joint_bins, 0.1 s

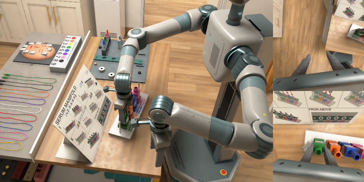R joints 82 -5 -89 68 -98 89 -77, 623 147 80, 0 0 -100, -49 -87 0, 40. L joints 104 70 -89 95 -84 104 -154, 553 520 277, 0 0 -100, 0 -100 0, 71. Torso joints 758. Base. Camera 754 1086 1181, -15 -71 -69, -98 19 2

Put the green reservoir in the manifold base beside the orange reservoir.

128 129 128 129 128 128 128 101 128 128 128 128 128 128 128 141 128 128 128 128
